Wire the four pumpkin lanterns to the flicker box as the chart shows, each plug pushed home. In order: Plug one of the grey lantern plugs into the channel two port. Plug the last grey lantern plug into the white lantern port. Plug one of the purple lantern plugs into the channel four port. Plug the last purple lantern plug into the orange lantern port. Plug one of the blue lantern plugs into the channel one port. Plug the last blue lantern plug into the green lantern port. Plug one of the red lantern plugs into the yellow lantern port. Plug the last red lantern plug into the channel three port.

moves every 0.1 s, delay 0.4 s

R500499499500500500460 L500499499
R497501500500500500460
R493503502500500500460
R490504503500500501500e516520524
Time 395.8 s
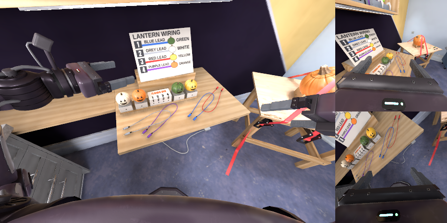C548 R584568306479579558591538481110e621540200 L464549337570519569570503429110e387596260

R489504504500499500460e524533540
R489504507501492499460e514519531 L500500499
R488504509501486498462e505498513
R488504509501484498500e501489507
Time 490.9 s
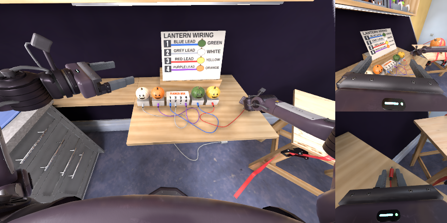C548 R642640392555557560574499433011e616564280 L464549336570519569570503429110e387596259

R499491499
R499482499
R500479499
R500481499
R499488499
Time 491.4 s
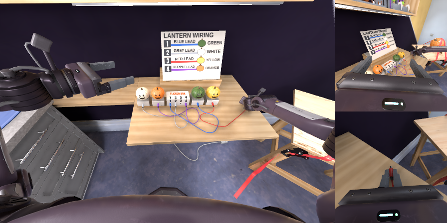C548 R642640392555558560574499433011e616564280 L464549336570519569570503429110e387596259

hold
hold
R492496497e500495502
R482492494500499500500
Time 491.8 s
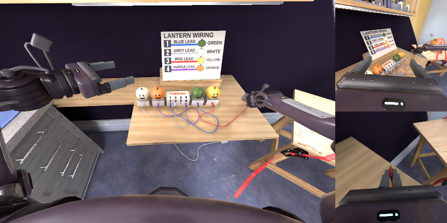C548 R642632392555557560574499433011e618562279 L464549336570519569570503429110e387596259

R471487489500496500500
R463483484500494500500
R458481482500493501500
R455481482500491501500
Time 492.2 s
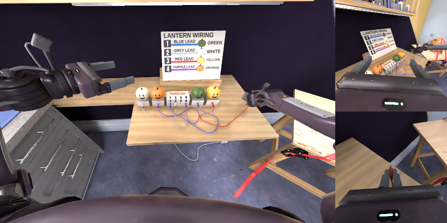C548 R640631391555557561574500433011e618560278 L464549336570519569570503429110e386596259

R454481483499491500500
R453482483499491500500
R452484483500492500500
R451485483500492500500
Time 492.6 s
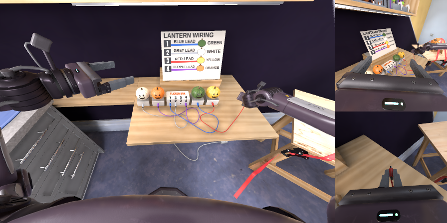C548 R626625385550558565579500439011e622557273 L464548336570519569570503429110e387596259

R450486484499492501500e496495509
R449488486499491501500
R448494488499491500500
R448499489499491500500
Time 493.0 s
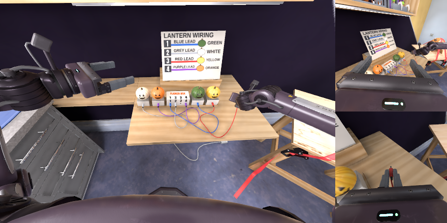C548 R603616377539558571588500452011e624556269 L464549336570519569570503429110e387596259

R447504491499490500500
R447508493500490500500
R448512495500490501500e483504522
R449515496500490501500e482504522
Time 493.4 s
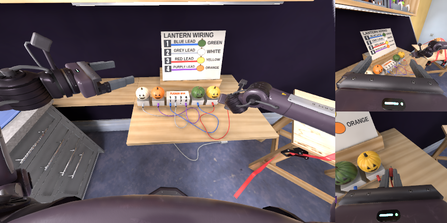C548 R580612371529559575593500464011e621555275 L464548336570519569570503429110e387596260

R450516497500490500500
R450518497499490500500
R450519497499490501500
R452518498500491501500
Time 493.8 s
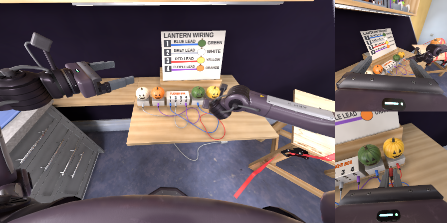C548 R557617369517560578598500479011e614557285 L464549336570519569570503429110e387596259

R458516499500491500500
R466513502500492500500e481500515
R479508507500495501500
R490503513
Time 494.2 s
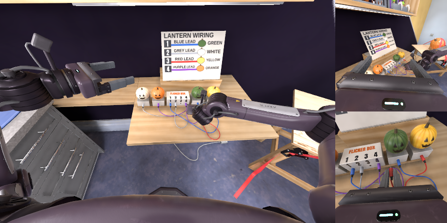C548 R535626368505561579600500493011e604562294 L464549336570519569570503429110e387596259

R497501515
R499500513
R501499507
R501499501
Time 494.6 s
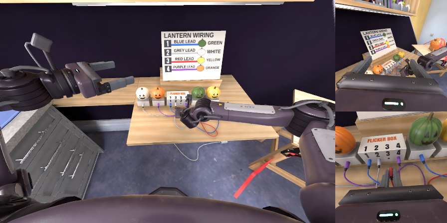C548 R522631370498561579600500502011e597562299 L464549336570519569570503429110e387596259

hold
hold
hold
hold
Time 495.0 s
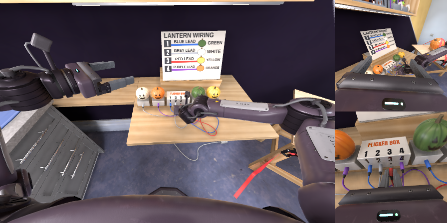C548 R521631375498561579600500502011e596562299 L464549336570519569570503429110e387596259

R502500499
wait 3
R501499502
R500499505
R500499506
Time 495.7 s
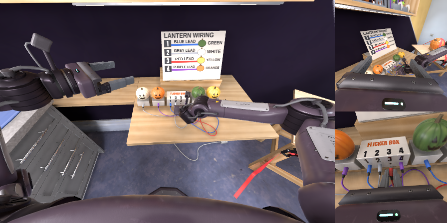C548 R522631375498561579600500503011e596562299 L464549336570519569570503429110e387596259

R500499506
R500499506
R501499507
R501499508
R501499510
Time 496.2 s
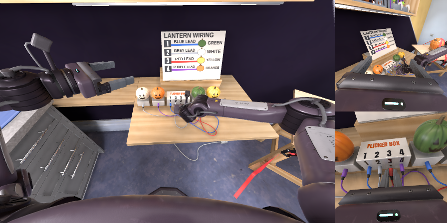C548 R522631377498561579600500502011e595562300 L464549336570519569570503429110e387596259

R501499509
hold
R501499501
R501498497
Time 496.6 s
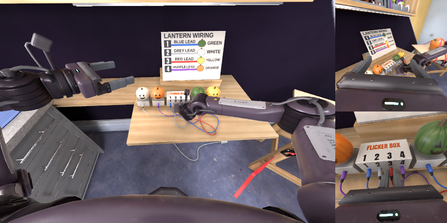C548 R521631380498561579600500503011e594562301 L464548337570519569570503429110e387596260

R501498496
hold
hold
hold
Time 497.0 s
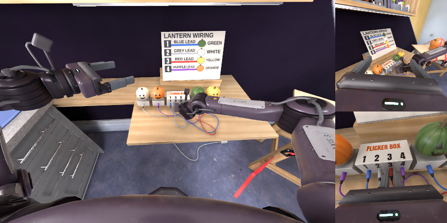C548 R521631380498561579600500503011e594562301 L464549337570519569570503429110e387596259

R501498497500500500515
hold
hold
hold
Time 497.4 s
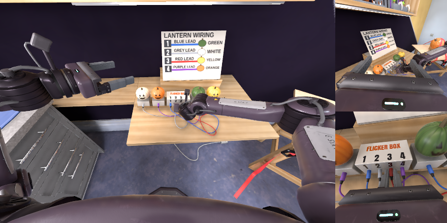C548 R522631379498561579600501502011e594561300 L464549336570519569570503429110e387596259

hold
hold
R501499499
R501493494
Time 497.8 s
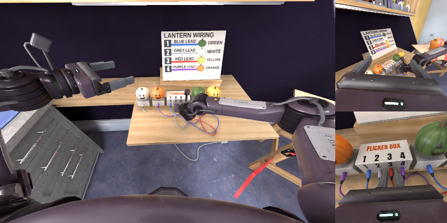C548 R521631379498561579600500503024e594561300 L464549336570519569570503429110e387596259

R501485487500500500525
R501474479
R501466473
R502460471e504492497
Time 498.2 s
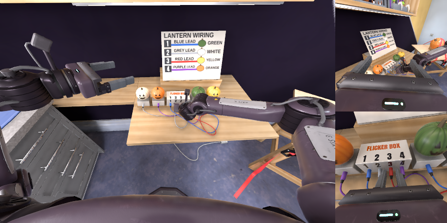C548 R522631379498561579600500502026e595561300 L464549336570519569570503429110e387596259

R501458470e499488501
R501458472e495480504
R501462474e493468506
R502471480e492464505
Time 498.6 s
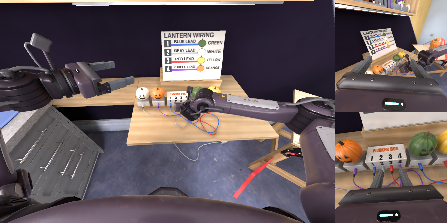C548 R522616367497561579600501503051e599559298 L464549336570519569570503429110e387596259

R502482486e492471503
R501491492e494485502
hold
hold
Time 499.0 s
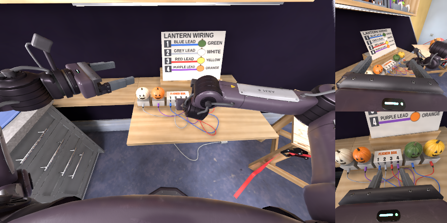C548 R522602358497561580600501503051e598551299 L464549336570519569570503429110e387596259

hold
hold
hold
hold
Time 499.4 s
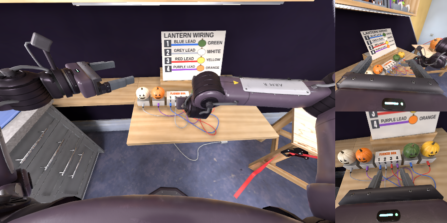C548 R522598355498561579600500502051e596543299 L464548336570519569570503429110e387596259

hold
hold
hold
hold
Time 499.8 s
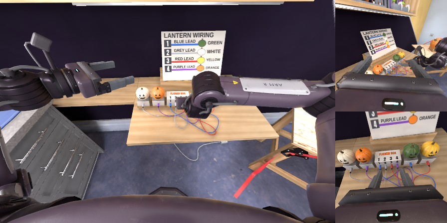C548 R522598355498561579600500502051e596543299 L464548336570519569570503429110e387596259

hold
hold
hold
hold
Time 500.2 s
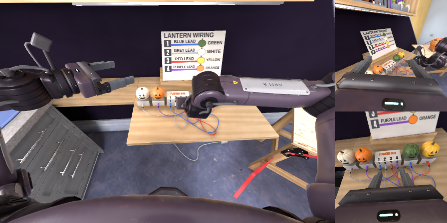C548 R522598355498561579600500502051e596543299 L464548336570519569570503429110e387596259

done
